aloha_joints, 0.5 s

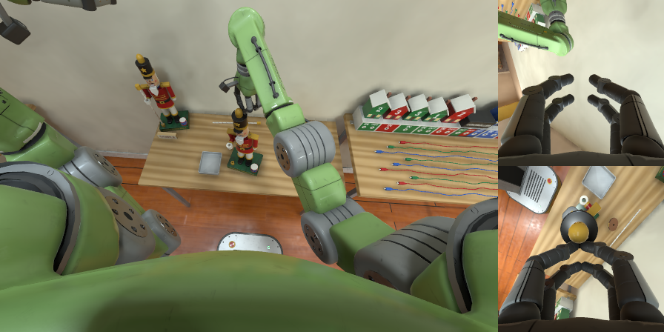R joints -27 28 70 13 57 -144 48, 563 47 423, 0 0 -100, 82 58 0, 1, tips 19 -10 144, 18 7 143, -18 7 142, -18 -6 142. L joints 49 7 96 69 138 -136 -58, 433 238 821, 73 -61 -30, 67 72 19, 22, tips 18 19 146, 18 -19 147, -18 -18 146, -18 19 147. Torso joints 826. Base. Camera 95 7 931, 43 3 -90, 8 -100 0
[0.857, 0.130, 1.680, 1.198, 2.404, -2.381, -1.021, 0.17, 0.018, 0.019, 0.146, 0.018, -0.019, 0.147, -0.018, -0.018, 0.146, -0.018, 0.019, 0.147, -0.469, 0.486, 1.216, 0.231, 0.988, -2.506, 0.840, 0.01, 0.019, -0.010, 0.144, 0.018, 0.007, 0.143, -0.018, 0.007, 0.142, -0.018, -0.006, 0.142, 0.826, 0.000, 0.000, 0.000]

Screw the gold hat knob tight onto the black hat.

[0.858, 0.129, 1.680, 1.199, 2.404, -2.381, -1.021, 0.18, 0.018, 0.020, 0.147, 0.018, -0.020, 0.146, -0.018, -0.019, 0.146, -0.018, 0.019, 0.146, -0.471, 0.493, 1.210, 0.228, 0.987, -2.505, 0.840, 0.18, 0.018, -0.022, 0.147, 0.018, 0.021, 0.147, -0.018, 0.020, 0.147, -0.018, -0.020, 0.147, 0.826, 0.000, 0.000, 0.000]
